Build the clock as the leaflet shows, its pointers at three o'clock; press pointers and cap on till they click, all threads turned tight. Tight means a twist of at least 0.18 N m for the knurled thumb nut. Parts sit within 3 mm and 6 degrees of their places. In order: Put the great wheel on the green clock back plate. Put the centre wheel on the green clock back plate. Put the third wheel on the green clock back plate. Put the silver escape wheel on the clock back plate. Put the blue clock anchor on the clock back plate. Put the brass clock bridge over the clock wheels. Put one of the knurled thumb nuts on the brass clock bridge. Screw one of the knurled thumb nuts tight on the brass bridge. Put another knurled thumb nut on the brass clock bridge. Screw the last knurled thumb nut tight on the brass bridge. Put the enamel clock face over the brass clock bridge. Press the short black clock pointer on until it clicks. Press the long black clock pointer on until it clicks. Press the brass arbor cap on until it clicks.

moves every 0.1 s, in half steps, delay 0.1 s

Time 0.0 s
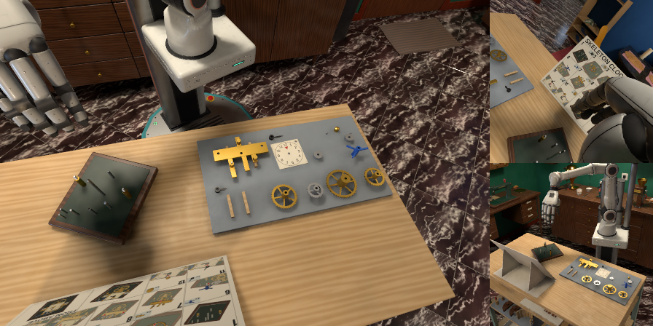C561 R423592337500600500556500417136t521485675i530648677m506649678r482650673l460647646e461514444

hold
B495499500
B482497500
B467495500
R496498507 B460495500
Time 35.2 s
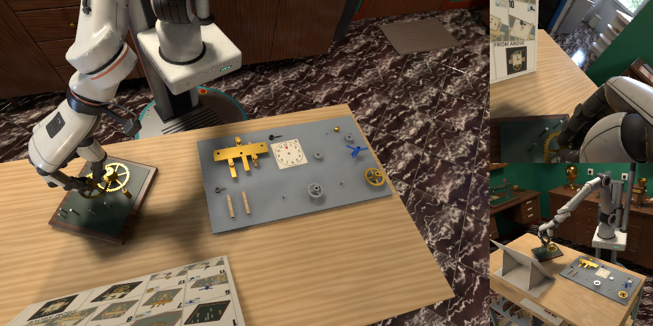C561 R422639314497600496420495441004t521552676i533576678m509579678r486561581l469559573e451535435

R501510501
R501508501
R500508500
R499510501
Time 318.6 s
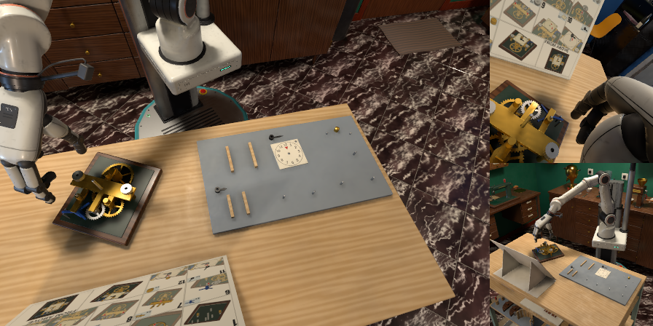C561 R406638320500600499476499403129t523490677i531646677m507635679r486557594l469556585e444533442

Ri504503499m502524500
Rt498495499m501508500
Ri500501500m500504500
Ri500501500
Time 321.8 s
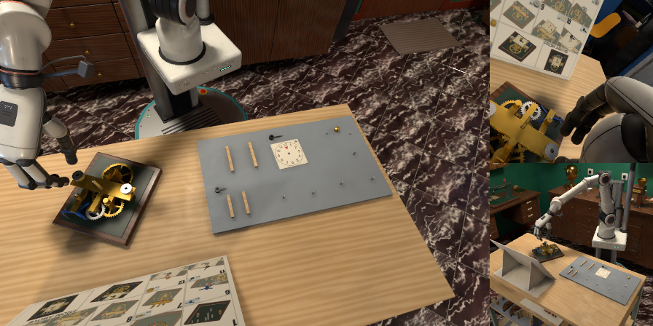C561 R407637320501600499475499403030t521541676i534592678m509592678r486557594l469556585e445533443

hold
R504496501500502500500
R504496501
R504498501500502500500
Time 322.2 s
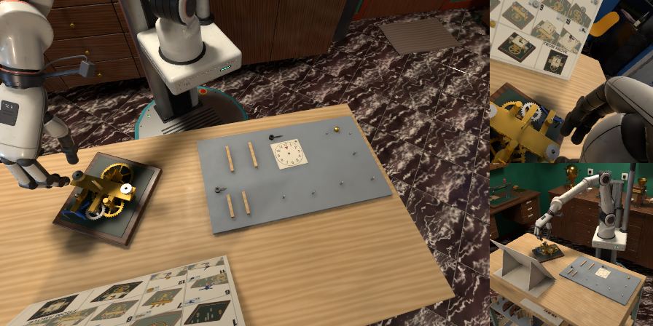C561 R407636320501600499474499403030t521541676i534592678m509592678r486557594l469556585e445533443

R504498501500504500500
R506498503
hold
R504500501501502501500
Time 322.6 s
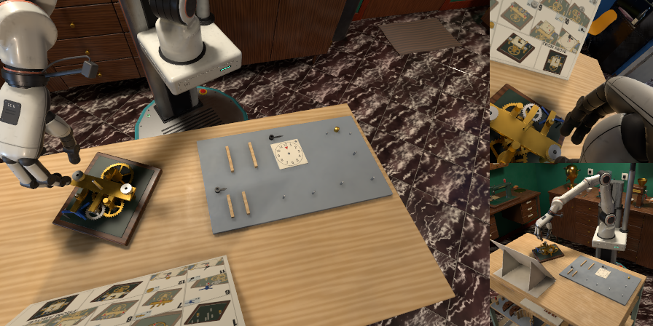C561 R408636321501600499472499404030t521541676i534592678m509592678r486557594l469556585e445533444

R504500501
R504500501500502500500
R504500501
R504500501500502500500
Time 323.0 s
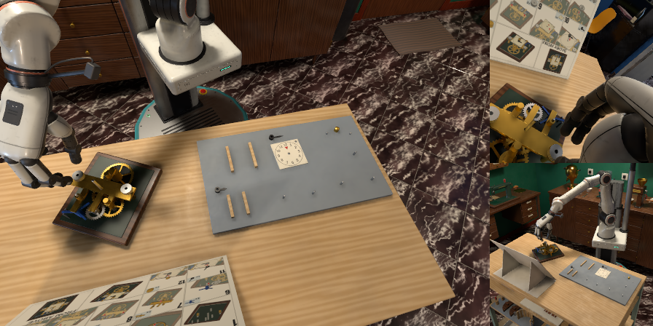C561 R409637321500600499471500404030t521541676i534592678m509592678r486557594l469556585e446533444

hold
R501500501
R503502503500502500500
hold
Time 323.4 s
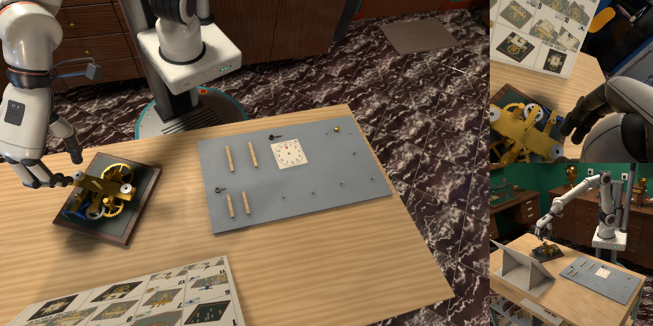C561 R409637321500600500470500405030t521541676i534592678m509592678r486557594l469556585e446533444

R501502501
R501502501
hold
R501500501
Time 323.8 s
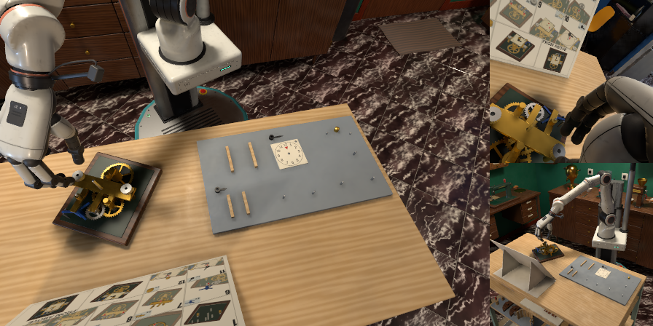C561 R409637321500600500469500405030t521541676i534592678m509592678r486557594l469556585e446533444

R501500501
R501502501
hold
hold
R500500500
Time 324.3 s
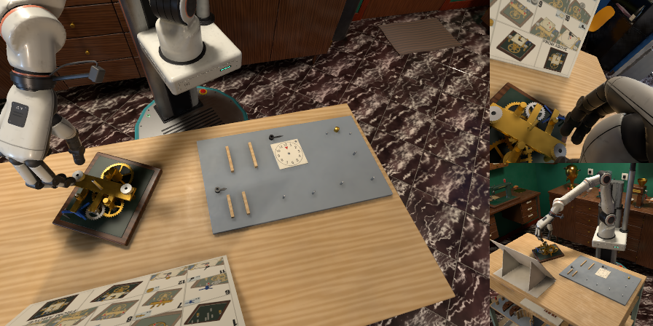C561 R410638321500600500469500405030t521541676i534592678m509592678r486557594l469556585e446533444

hold
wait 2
R501500501
R501506501500502500500
R501510501
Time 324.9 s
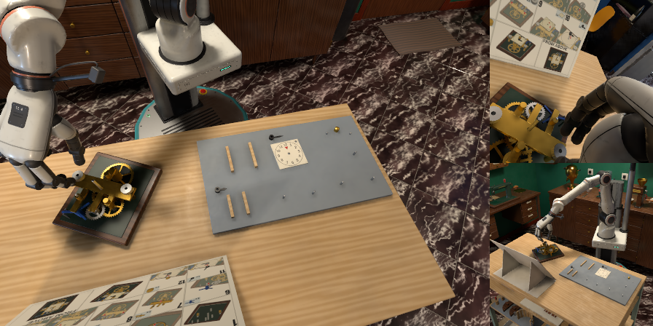C561 R410639321500600500469500405030t521541676i534592678m509592678r486557594l469556585e446533443

R501510501
R501508501
R501510501
R500510500
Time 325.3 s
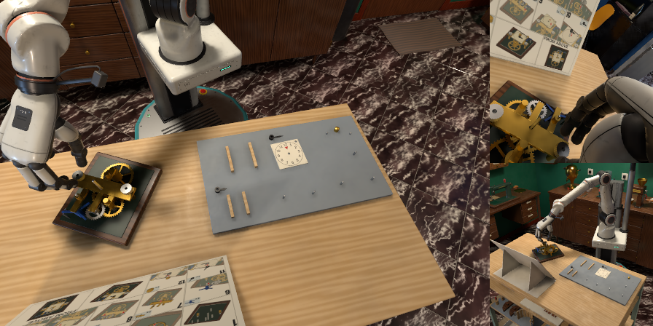C561 R410641321500600500469500405030t521541676i534592678m509592678r486557594l469556585e446533442

R500508500
R499508501
R500506503
R501504501
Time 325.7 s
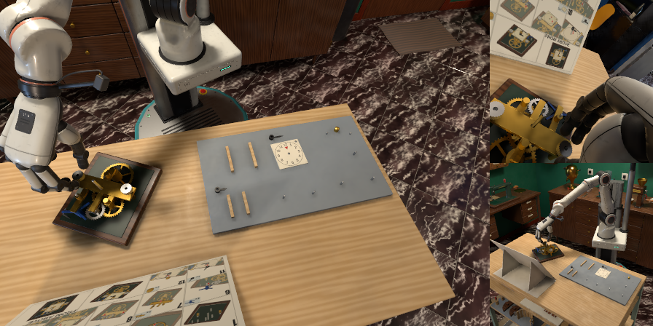C561 R410643321500600500469500405030t521541676i534592678m509592678r486557594l469556585e445533441

hold
hold
hold
Rt500504500i500496500m500495500
hold
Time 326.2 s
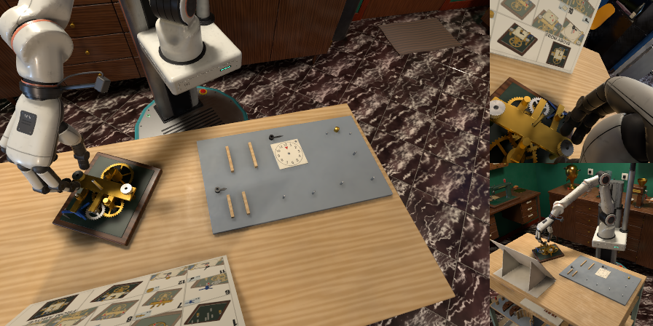C561 R410643321500600500469500405025t522543676i534590678m509589678r486557594l469556585e445533441

Rt500504500i500495500m500494499
Rt500503500i500495500m500495500
Rt500503500i500495500m500495500
Rt500499500i500495500m500501500
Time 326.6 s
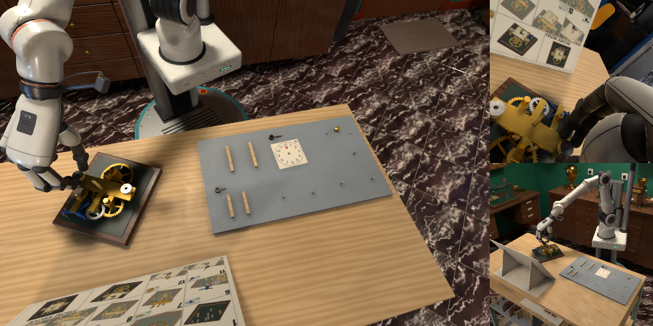C561 R410643321500600500469500405018t522546676i534585678m509585679r486557594l469556585e445533441

Ri500495500
Rt500505499i499498499m500495498l501500499
Rt501513497i498495498m500491498r500500496l501500496
R500500503t501520494i498492496m500489496
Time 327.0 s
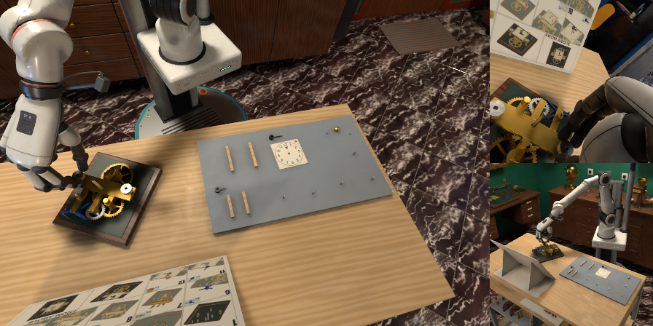C561 R410643321500600500469500405016t522547676i533583678m509584678r486557592l470556583e445533441

Rt501517495i499492497m500491496r500500496l501501496
Rt501516495r500500496l501501496
Rr500500496
Rm499491496r500501496l500501497
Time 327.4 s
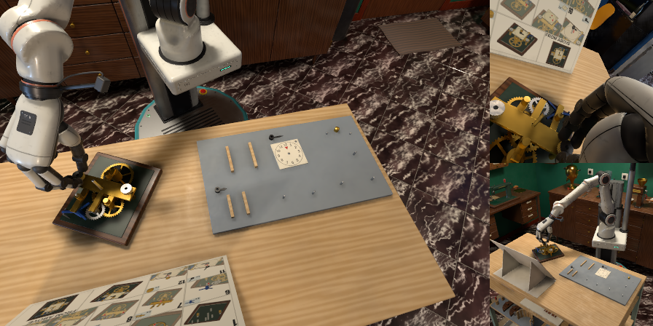C561 R410643321500600500469500405014t522548676i534583678m509584678r486557586l470557578e445533441

Rr500501496l500501497
hold
Rr499501497l500501497
hold
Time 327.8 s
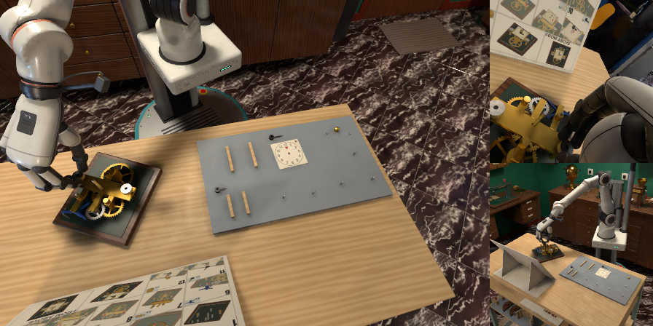C561 R410644321500600500469500405014t522548676i534583678m508584678r486558582l469558574e445533441

Rr500502498l500501498
hold
Rr500502498l500501499
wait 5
R500500503t500515495r499501500
hold
Rt500516495m500490496
Rt500519494i498491497m500489495
Rt500522492i498489496m500487494
R500500503500510500500
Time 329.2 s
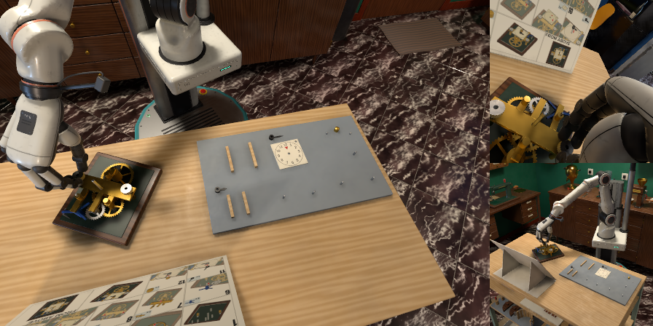C561 R410644321500600500469500405014t522548676i534583678m509583678r485561580l469560572e445533441

R500500503500520500500t500522493
R501500501499524501500
R500500500500524503500
R499498501501524501500
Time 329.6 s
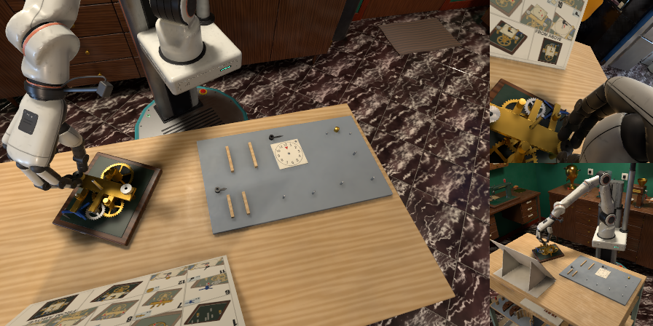C561 R410644321500600499453499412013t520549676i535582677m510583678r485561580l469560572e446533442

R499498501500524500500
R499500501500524500500
R499498501501524501500t505522493i497491497
R499498501501524501500
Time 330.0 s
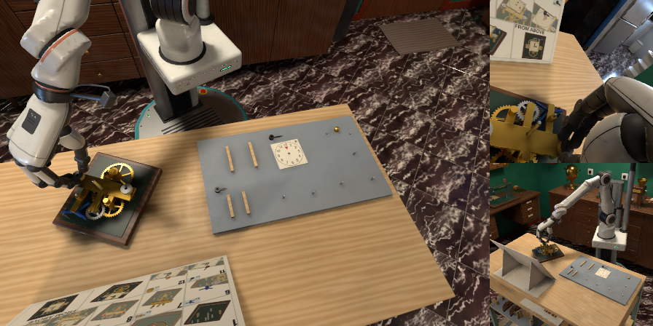C561 R410644321500600499440500420013t518549675i534581677m510584678r485561580l469560572e447533440

R497498503499524501500
R497498503499526501500t508522493m498486494
R497498503500526500500
R499498501500526500500
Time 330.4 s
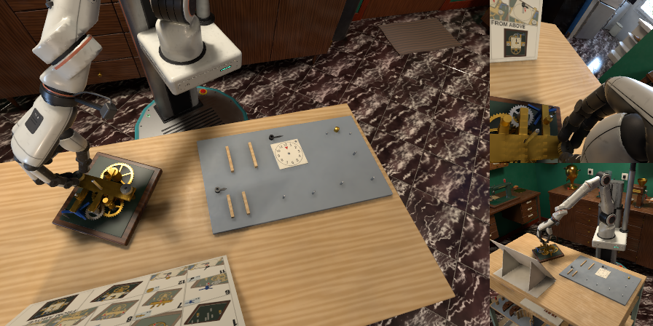C561 R410644321500600499425499434012t518549675i534581677m508583678r485561580l469560572e448534438

R499498501501524501500
R499498501501524501500
R499498501500524500500t510522493
R499498501500520500500
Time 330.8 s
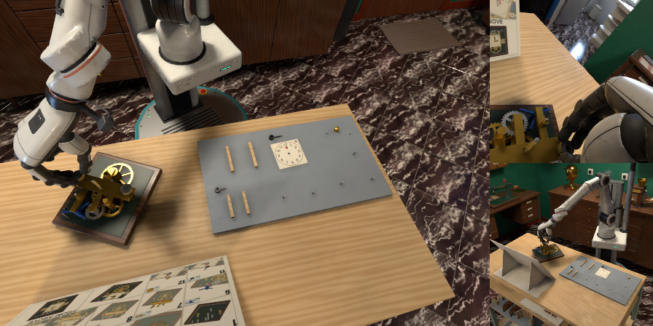C561 R410644321500600499415499448012t517549675i534581677m508583678r485561580l469560572e448535435

R499498501500514500500
R499498501500510500500
R499498501500510500500t512523492
R499498501500500500500
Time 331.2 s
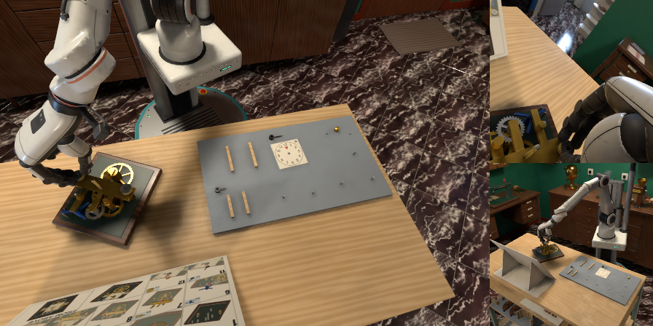C561 R410644321500600499411499454012t517549675i534580677m508583678r485561580l469560572e448535433

hold
Rt513523492
hold
hold
R500498500500510500500
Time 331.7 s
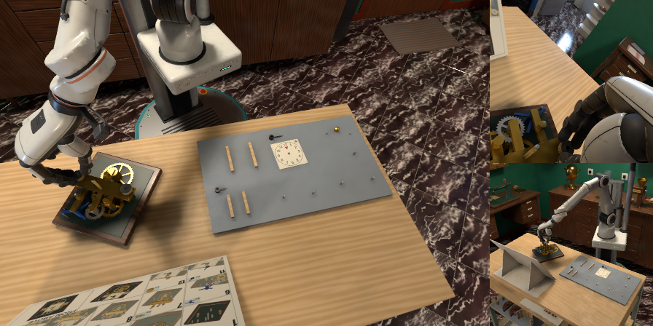C561 R410644321500600499412499453012t518549675i534581677m508583678r485561580l469560572e448535434

R500498500500518500500
R500498500500520500500t513523492m500486493
R500500500500518500500
R500500503500512500500
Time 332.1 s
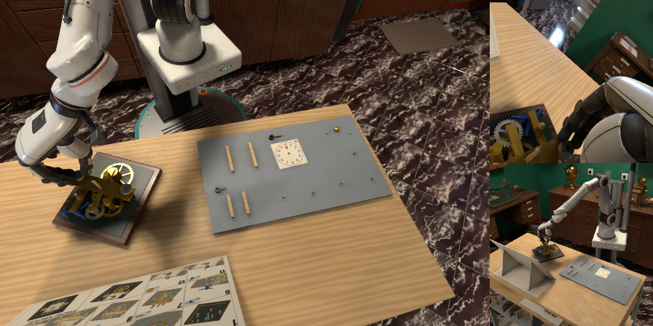C561 R410644321499600499407499464012t518549675i534581677m509584678r485561580l469560572e449536431

R500498503500506500500
hold
R500500500t514523492m499485492
Rt511517495i498494498m499488495
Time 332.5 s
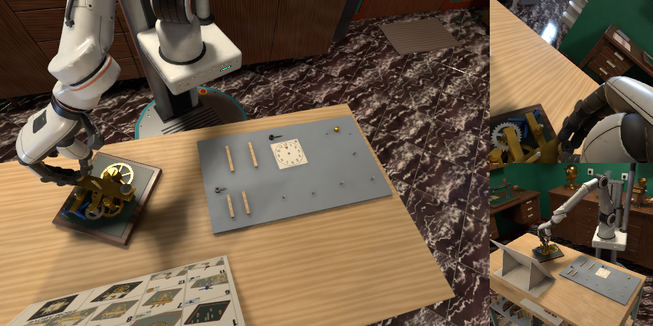C561 R410644321499600499406499466013t519548676i534581677m509584678r485561580l469560572e449536431

Rt504506499i499498500m500496499
Rt500499500i500501500m500501500
Ri500501500m500501500
R500500503t501499500i500502500m500502500
Rt501499500i500503500m500502500
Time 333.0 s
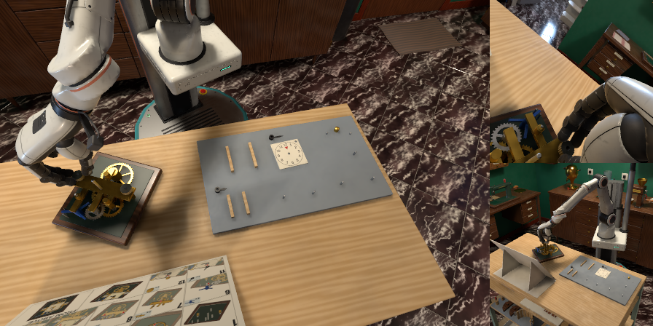C561 R410644321499600499406499466018t518546676i534583678m509586678r485561580l469560572e449536430

Rt502495500i500508500m500507500r500499502l500499502
Rt503493501i500509500m500506500r500500505l500500504
Rt502495500i499507500r500498505l501498505
Rt501499500i499502500r501496506l502497508
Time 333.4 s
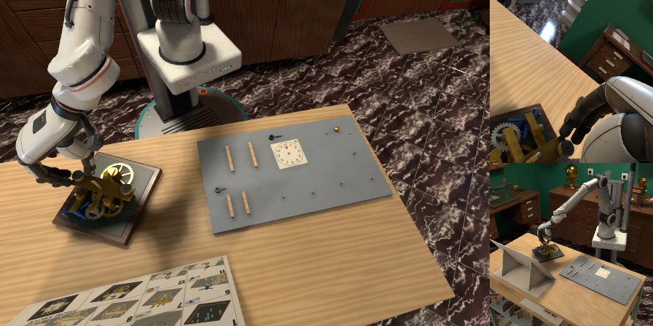C561 R410644321499600499406499466031t520540676i534592678m509593678r486560584l468559576e449536430

Rt501501500r500497506l501497505
Rm500499499r500498505l501498504
Rr500500503l500500503
Rr500500503
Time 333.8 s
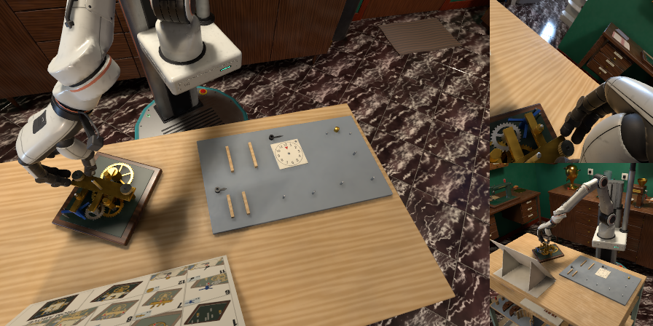C561 R410644321499600499406499466030t521541676i533592678m509592677r486556591l469556584e449536430

Rl501500502
Rr500501502
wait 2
R504476501500492500500
R508456500500482500500
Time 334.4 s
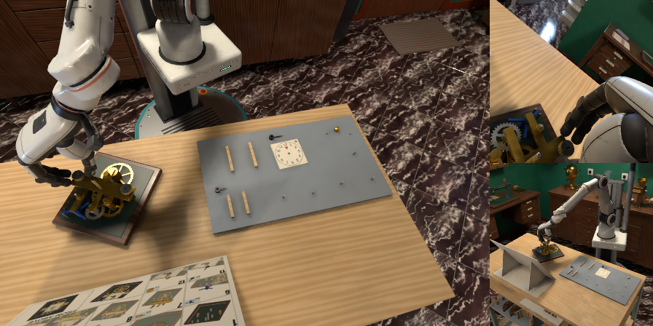C561 R410643321499600499406499466030t521541676i533592678m509592677r486557594l470555585e449536432

R517446497500466500500
R524452495500450500500
R528460494500440500500
R527472495499438499500
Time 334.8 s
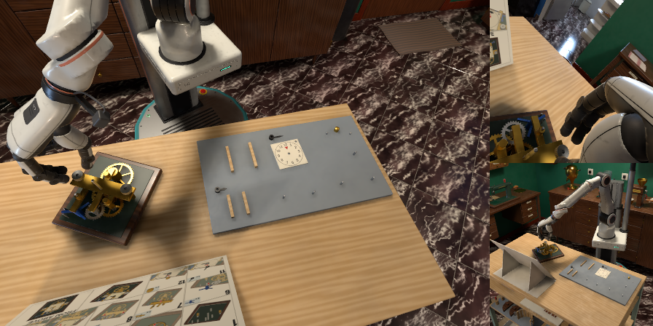C561 R415632319499600500424499435030t521541676i533592678m509592677r486557594l470555585e449533441

R525480494499442499500
R525484494499446499500
R524488495500450497500
R521490495500452497500
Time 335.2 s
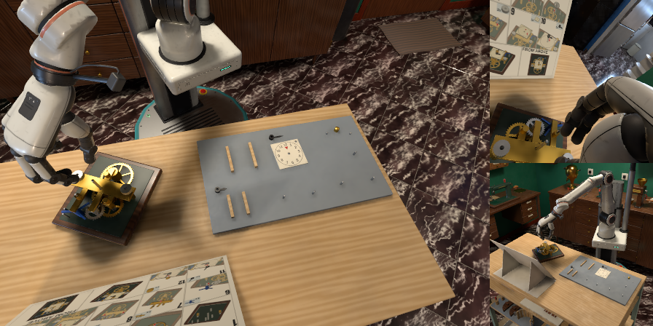C561 R420629318499600500457500410030t521541676i533592678m509592677r486557594l470555585e449532446

R520494494499454499500
R521496495499454499500
R521496495500454497500
R521498495499454496500
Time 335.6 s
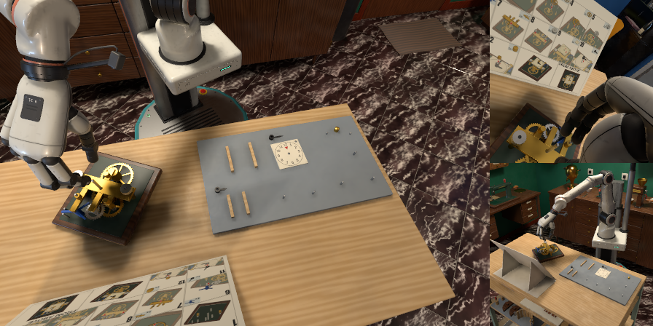C561 R425628317499600500490500401030t521541676i533592678m509592677r486557594l470555585e448532445

R523500494499452496500
R524500493499450499500
R525504494500446497500
R528506494500442497500
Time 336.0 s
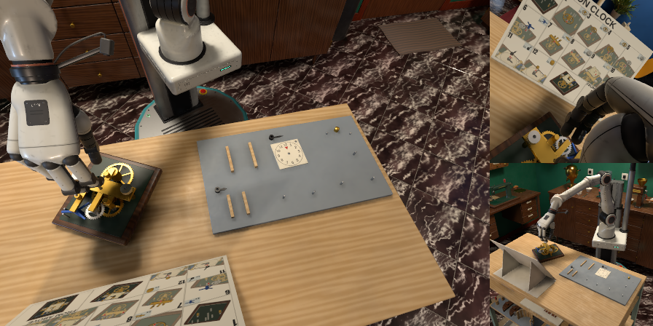C561 R430628315499600499528500404030t521541676i533592678m509592677r486557594l470555585e445533440

R530510493500440497500
R530516493500438497500
R528524494501438496500
R527530493503442497500
